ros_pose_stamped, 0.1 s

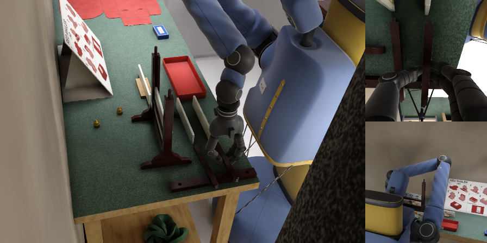R 418 268 37, -5 11 -99, -100 -4 4, 12, tips 0 -18 176, 15 16 178, -15 16 178. Base. Camera 830 1099 1010, -22 -71 -67, -97 24 6
pose: {position: {x: 0.4184, y: 0.2678, z: 0.0365}, orientation: {x: -0.717, y: 0.694, z: 0.057, w: 0.025}}
gripper: {position: 0.0116}
thumb: {thumb_x: 0.0000, thumb_y: -0.0180, thumb_z: 0.1758}
index: {index_x: 0.0152, index_y: 0.0161, index_z: 0.1777}
middle: {middle_x: -0.0152, middle_y: 0.0162, middle_z: 0.1777}
base: {forward: 0.0000, left: 0.0000, turn_left: 0.000}

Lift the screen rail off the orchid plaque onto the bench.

pose: {position: {x: 0.4187, y: 0.2672, z: 0.0321}, orientation: {x: -0.717, y: 0.694, z: 0.056, w: 0.021}}
gripper: {position: 0.0000}
thumb: {thumb_x: 0.0000, thumb_y: 0.0068, thumb_z: 0.1632}
index: {index_x: 0.0152, index_y: -0.0049, index_z: 0.1688}
middle: {middle_x: -0.0152, middle_y: -0.0029, middle_z: 0.1694}
base: {forward: 0.0000, left: 0.0001, turn_left: 0.000}
